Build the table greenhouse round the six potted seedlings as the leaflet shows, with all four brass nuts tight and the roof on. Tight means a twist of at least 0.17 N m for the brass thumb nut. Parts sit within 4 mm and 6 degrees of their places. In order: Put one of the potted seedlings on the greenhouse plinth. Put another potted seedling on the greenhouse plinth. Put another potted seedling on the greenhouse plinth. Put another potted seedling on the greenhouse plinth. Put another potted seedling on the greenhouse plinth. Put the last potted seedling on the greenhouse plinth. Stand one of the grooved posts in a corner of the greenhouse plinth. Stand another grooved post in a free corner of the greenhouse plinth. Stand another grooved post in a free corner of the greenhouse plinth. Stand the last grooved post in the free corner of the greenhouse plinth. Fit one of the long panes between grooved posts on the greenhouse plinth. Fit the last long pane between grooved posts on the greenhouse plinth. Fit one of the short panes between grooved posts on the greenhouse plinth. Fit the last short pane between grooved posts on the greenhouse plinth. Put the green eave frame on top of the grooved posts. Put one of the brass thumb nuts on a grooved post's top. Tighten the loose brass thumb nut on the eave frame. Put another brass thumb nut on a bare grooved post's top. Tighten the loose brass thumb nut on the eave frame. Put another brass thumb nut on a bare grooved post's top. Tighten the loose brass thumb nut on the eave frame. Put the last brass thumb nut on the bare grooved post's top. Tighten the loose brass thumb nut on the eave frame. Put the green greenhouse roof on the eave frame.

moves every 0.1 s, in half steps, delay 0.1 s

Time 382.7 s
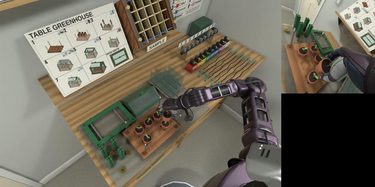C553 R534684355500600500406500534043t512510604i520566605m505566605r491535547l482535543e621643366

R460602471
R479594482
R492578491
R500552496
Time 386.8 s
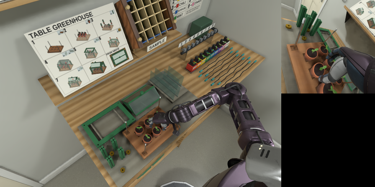C553 R525701349500600500406500534054t513506605i520572605m505572605r492534551l482533545e610654367

Rr500500502l501499502
Rl501499503
Rr500500502
Rr500500502
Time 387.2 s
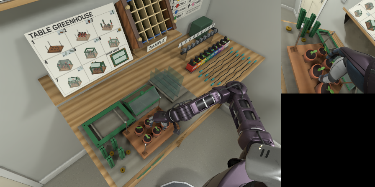C553 R525699348500600500406500534053t513506605i520572605m505572605r492534553l482532548e609652368

R499500498l500500501 B504500500
Rr500500501 B512500499
B520499497
B518499497
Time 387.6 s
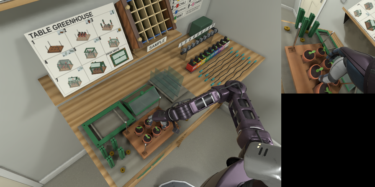C553 R524698350500600501406500534053t513506605i520572605m505572605r492534555l482532550e608652369

B509500499
hold
hold
hold
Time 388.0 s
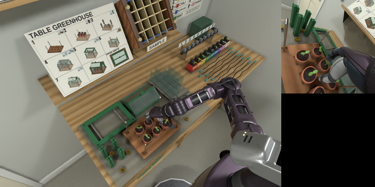C553 R521699354500600500406500534053t513506605i520572605m505572605r492534555l482532550e606652373

hold
hold
hold
hold
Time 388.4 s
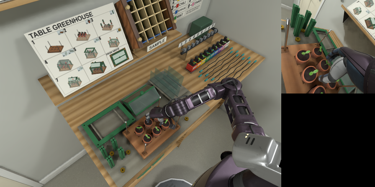C553 R521699354500600500406500535053t513506605i520572605m505572605r492534555l482532550e606652373

R490480492500494500500t500502500i500497500m500498500
R477464486500486500500t500505500i500495500m500495500
R451460475500470500500i500495500m500495500
R429470463500458500500t500505500i500495500m500495500
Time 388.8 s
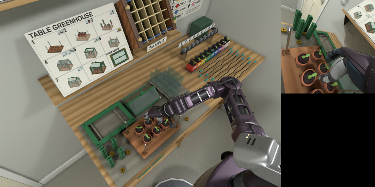C553 R519695353500600500404500528047t513509605i520569605m505569605r492534555l482532550e604650373

R415480457500450500500t500501500i500499500m500499500
R414490455500448500500t500506500i500497500m500497500r500500499
R416494454501448502500t500501500i500499500m500499500r500500501
R416498454501448502500t500506499i499496499m500496499r500500499
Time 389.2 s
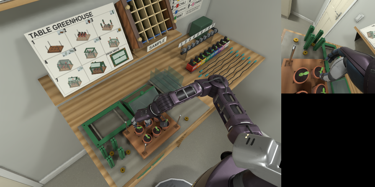C553 R502691345501600500400501494039t513513605i520565605m505565605r492534555l482532550e589648374

R416500454500448500500t500499500i499500500m500501500r500500501
R413500453500448500500t500499500i500501500m500501500e405500470
R413502453499448503500e405506463
R419506455499450503500
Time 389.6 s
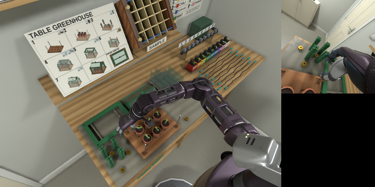C553 R485691336501600500409501459038t513514604i520565605m505565605r492534556l482532550e570648369

R430508461501456502500
R445508469501466502500
R465510479501478502500
R485510488
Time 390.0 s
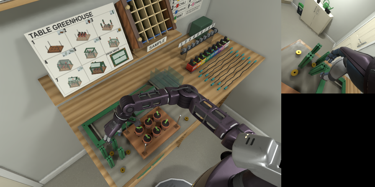C553 R472693330501600500424500436039t513514604i520565605m505565605r492534556l482532550e553651361

R495506496501496502500
hold
hold
hold
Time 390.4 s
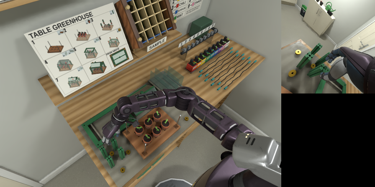C553 R470694329500600500426500433039t513514604i520565605m505565605r492534556l482532550e551652359

R500510500502504499500t500505500i500495500m500495500
R499524503502506499500
R500532500t500505500m500495500
R501532497t500504500i500495500m500495500
R501528497t500504500m500495500
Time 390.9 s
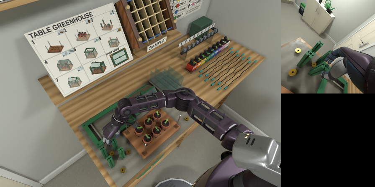C553 R470698330500600500424501435030t513518604i520561605m505561605r492534556l482532550e551654359

R501520497t500504500i500496500m500495500
R501510497t500504500i500495500m500495500
Rt500504500m500495500
R501500497t500499500i500495500m500499500
